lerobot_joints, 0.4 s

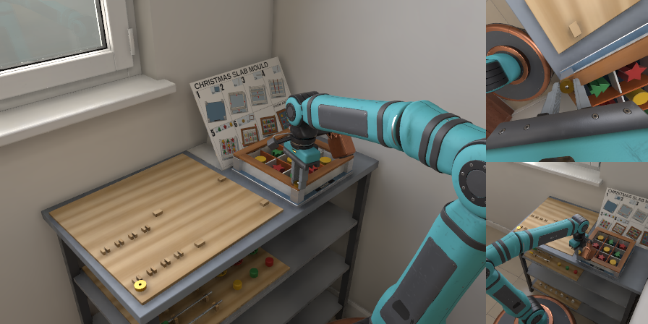R joints 43 -19 125 0 73 88, 350 -267 83, 0 0 -100, 76 -65 0, 25. Camera 114 743 753, 32 -80 -51, -93 -38 1
{"j1.pos": 42.8, "j2.pos": -18.6, "j3.pos": 125.0, "j4.pos": 0.2, "j5.pos": 73.4, "j6.pos": 88.0, "grip.pos": 23}

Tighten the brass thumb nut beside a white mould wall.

{"j1.pos": 42.6, "j2.pos": -18.5, "j3.pos": 124.9, "j4.pos": 0.0, "j5.pos": 73.7, "j6.pos": 125.6, "grip.pos": 14}
